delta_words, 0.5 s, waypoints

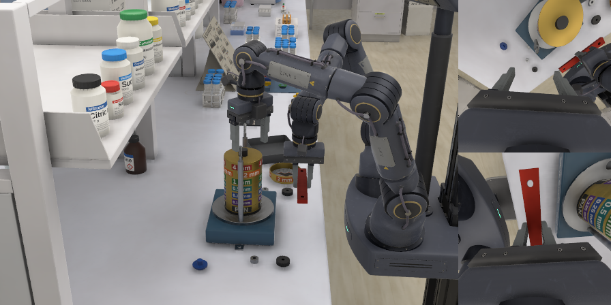R 200 806 1501, 0 100 0, -100 0 10, 27. L 47 624 1387, 0 100 0, 81 0 59, 82. Base. Camera 937, 0 43 90, 100 1 0

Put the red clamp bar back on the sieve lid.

R left 15 up 124 tipaway 0 close 12 L right 11 down 66 near 78 ccw 18 close 39 B500500500
